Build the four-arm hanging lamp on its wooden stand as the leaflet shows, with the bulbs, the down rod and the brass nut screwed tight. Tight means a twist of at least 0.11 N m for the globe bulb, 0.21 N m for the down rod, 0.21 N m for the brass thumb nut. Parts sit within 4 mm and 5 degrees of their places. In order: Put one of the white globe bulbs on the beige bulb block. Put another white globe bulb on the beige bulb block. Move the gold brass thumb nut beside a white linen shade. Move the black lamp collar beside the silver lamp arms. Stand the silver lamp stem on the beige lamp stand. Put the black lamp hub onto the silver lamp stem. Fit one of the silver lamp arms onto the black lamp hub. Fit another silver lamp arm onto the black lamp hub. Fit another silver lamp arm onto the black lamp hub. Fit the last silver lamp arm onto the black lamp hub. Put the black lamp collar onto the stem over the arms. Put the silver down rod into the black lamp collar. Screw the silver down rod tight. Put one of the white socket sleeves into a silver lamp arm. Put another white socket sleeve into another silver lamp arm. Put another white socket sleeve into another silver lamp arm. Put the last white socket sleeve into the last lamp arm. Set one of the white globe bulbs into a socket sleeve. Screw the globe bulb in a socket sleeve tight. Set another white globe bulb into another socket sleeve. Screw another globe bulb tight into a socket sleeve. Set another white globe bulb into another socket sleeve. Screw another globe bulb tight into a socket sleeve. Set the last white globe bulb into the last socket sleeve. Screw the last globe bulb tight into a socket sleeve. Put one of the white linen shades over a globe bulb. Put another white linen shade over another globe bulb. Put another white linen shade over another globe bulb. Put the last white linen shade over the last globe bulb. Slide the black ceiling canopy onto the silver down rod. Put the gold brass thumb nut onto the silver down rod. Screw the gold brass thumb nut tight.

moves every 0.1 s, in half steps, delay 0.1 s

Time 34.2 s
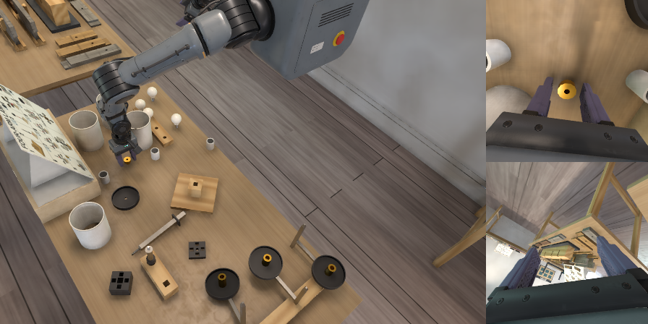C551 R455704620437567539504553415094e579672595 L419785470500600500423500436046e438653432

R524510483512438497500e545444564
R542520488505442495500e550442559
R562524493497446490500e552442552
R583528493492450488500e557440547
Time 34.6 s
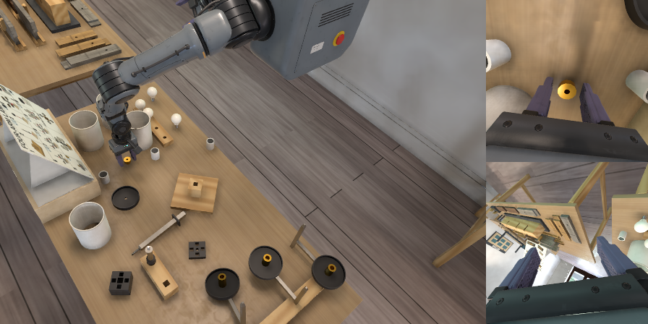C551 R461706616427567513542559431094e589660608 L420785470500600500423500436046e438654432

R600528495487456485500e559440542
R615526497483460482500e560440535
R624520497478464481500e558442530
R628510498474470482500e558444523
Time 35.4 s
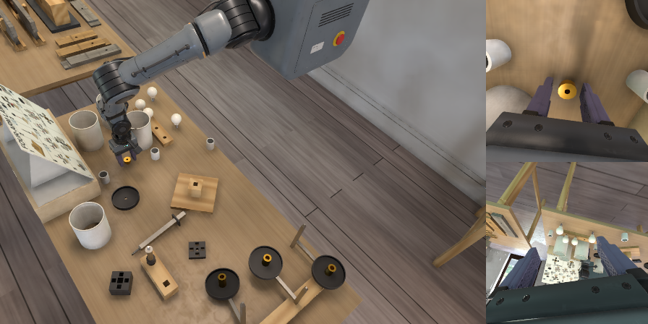C551 R512712614450576458582526448094e616637618 L420785470500600500423500436046e438653432

R600476493470492490500e542468501
R585474491473496491500e539472498
R570476491475498492500e531476498
R558478492479500493500e526482497
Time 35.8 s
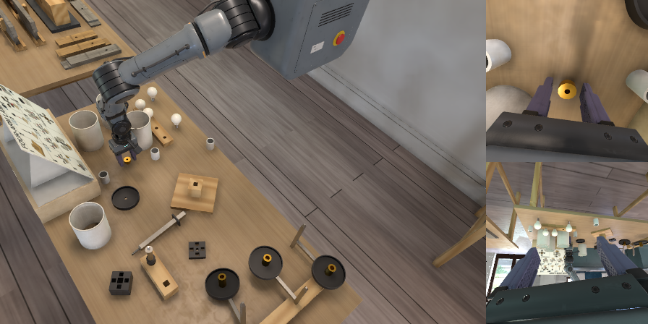C551 R532707612457569441585509448094e625630618 L420785470500600500423500436046e438653432

R546480493484500494500e522486496
R532484495487500497500e514490498
R518490497491500498500
R506496500
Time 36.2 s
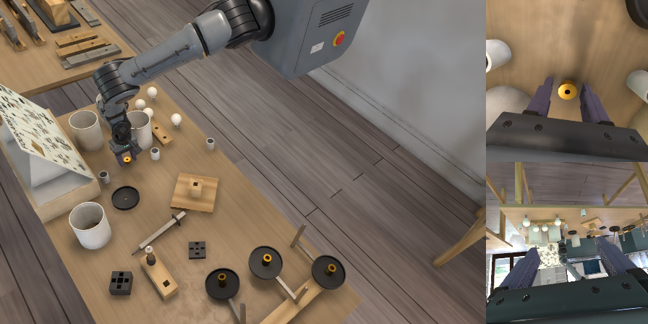C551 R541703611459562434585500447094e629628617 L420785470500600500423500436046e438653432

L500502500
hold
hold
L500472500
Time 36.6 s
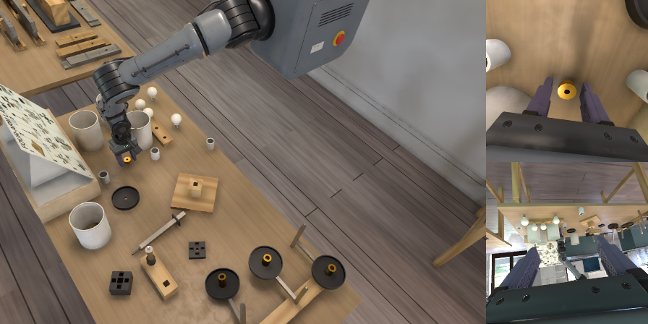C551 R541702611459562433585500447094e628628617 L420785470500600500423500436046e438654432

L500444500
L496422499
L499408498
L502398499
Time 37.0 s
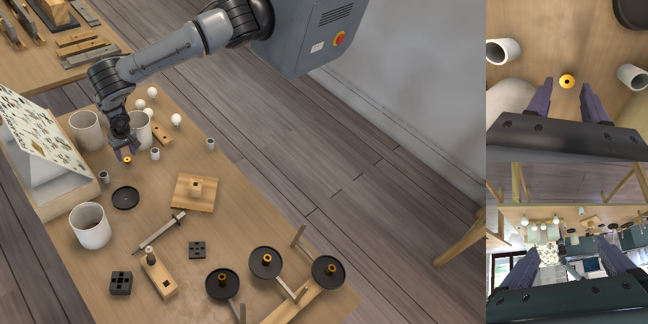C551 R541702611459562433585500447094e628628617 L420772470500600500423500436046e437643424

L500394500
L498398501
L500408500
L502428499
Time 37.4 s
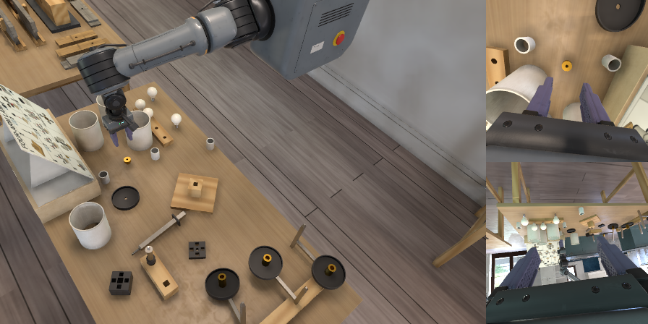C551 R541702611459562433585500447094e628628617 L420749469500600500423500436046e438630415

L500450500
L500474500
L500492500500500500500
hold
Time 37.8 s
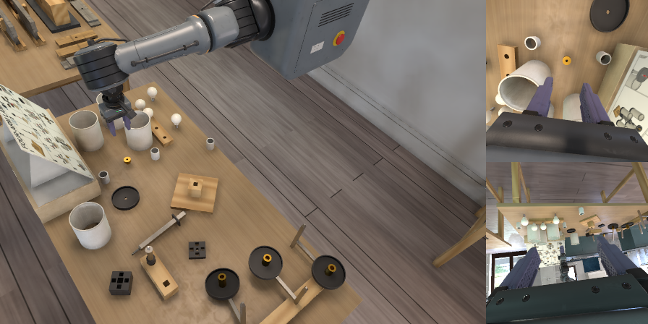C551 R541702611459562433585500447094e628628617 L420740469500600500423500436046e439627413

hold
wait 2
B498502506
B495504518
B492507530
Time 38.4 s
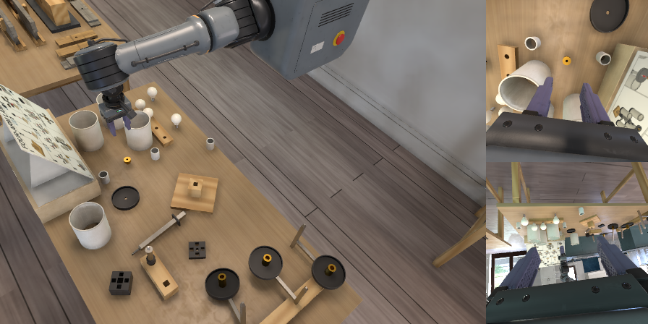C551 R540702610460562433586500449094e625628617 L420740467500600500424500435046e440627409

B490510541
B487512551
R500500498 B485514561
B483516567
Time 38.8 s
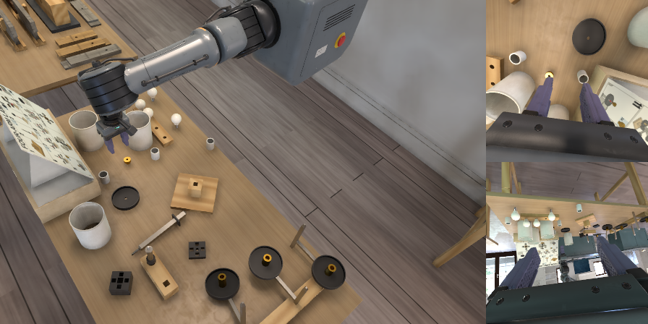C551 R523702599469562428592500461094e605628618 L424740441500600500434500425046e454627383

B482517571
B481517574
B480517575
B481517574
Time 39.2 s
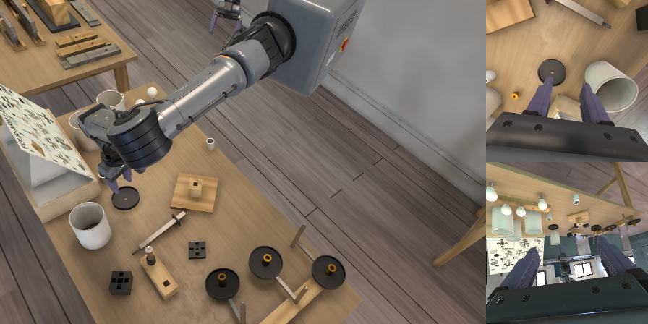C551 R500702576486562423598500482094e575628612 L438740400500600500452500412046e480627350

B482516571
L500500502 B483514565
B485513558
B488511549
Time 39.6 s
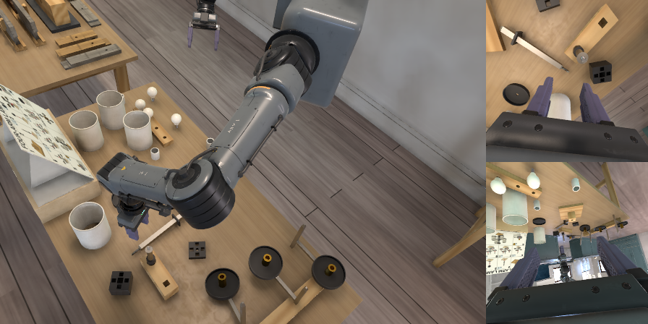C551 R483702550503562422600500503094e550628602 L460740365500600500471500404046e510627326

B491509539
B494507527
B497504514
hold
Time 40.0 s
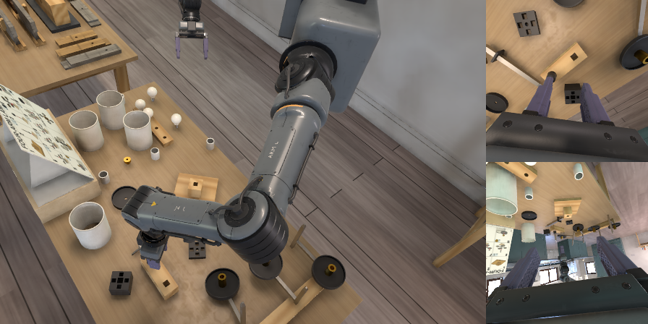C551 R477702535511562422599500514094e540628596 L474740349500600500482500402046e525627317

hold
hold
hold
hold
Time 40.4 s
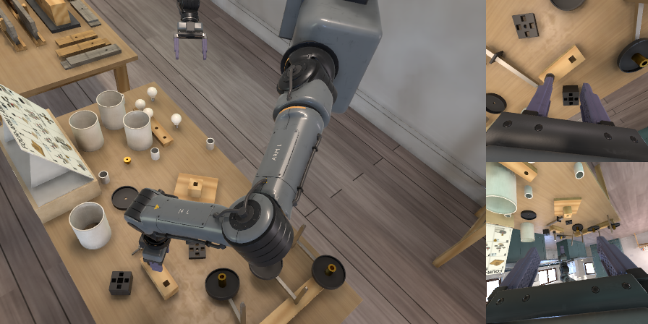C551 R477702536511562422599500514094e540628596 L474740349500600500482500402046e524627317

hold
L512522517500496500500
L528544535500490500532
L543566555500486500500
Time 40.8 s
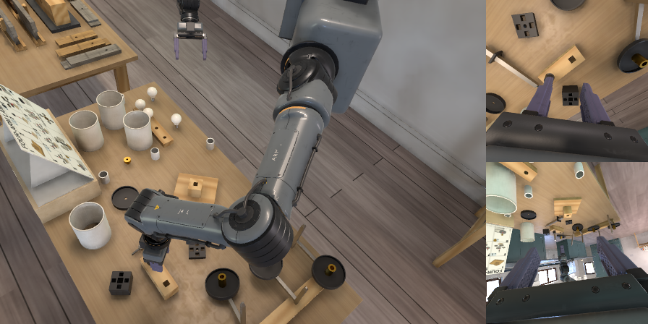C551 R477702535511562422599500514094e540628596 L476743351500600500484500401046e523629318

L549580566500482500500
L554588570500480500500
L556590571500480500500
L555586569500482500500
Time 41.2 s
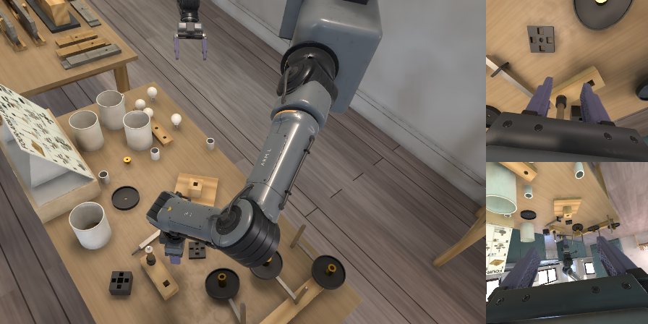C551 R477702535511562422599500514094e540628596 L487761365500600500498500400062e519642323

L548578563500482500500
L538560548502486501500
L525540533501492503500
L513520515499496502500
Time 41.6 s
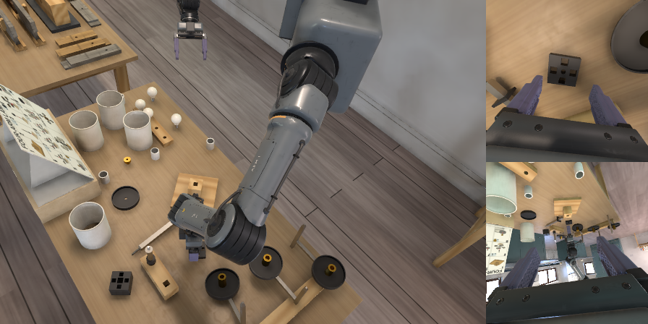C551 R477702536511562423599500514094e540628596 L496777378500600500510500400078e518654329

hold
hold
hold
L500518500e492506507
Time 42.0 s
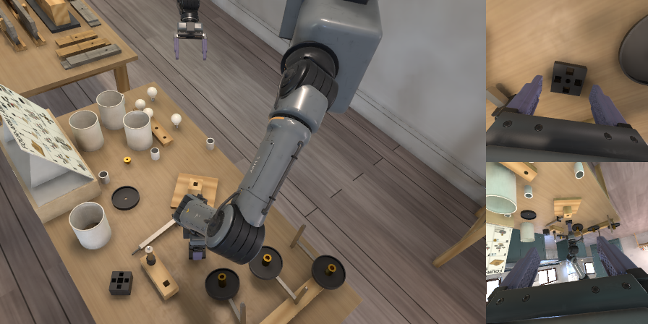C551 R477702535511562422599500514094e540628596 L497778379500600500511500401078e518654329

L501536498
L500538500
L501532498501500498500
L499520497
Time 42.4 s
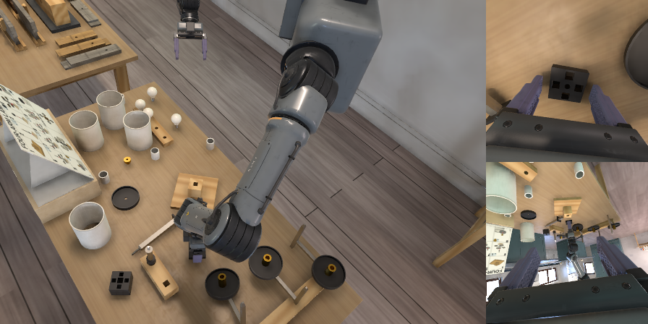C551 R477702535511562422599500514094e540628596 L498785379500600500511500401078e516658332

hold
hold
L500498500500500500460
L500500500500500500460
L500500500500500500460
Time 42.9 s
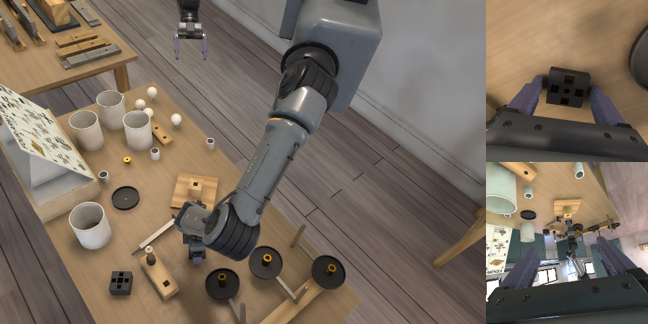C551 R477702535511562422599500514094e540628596 L497787378500600500511500401078e516659333

L502500501500500500460
L500500500500500500460
L500500500500500500490
L500500500500500500490
L500500500500500500490
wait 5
L504476502
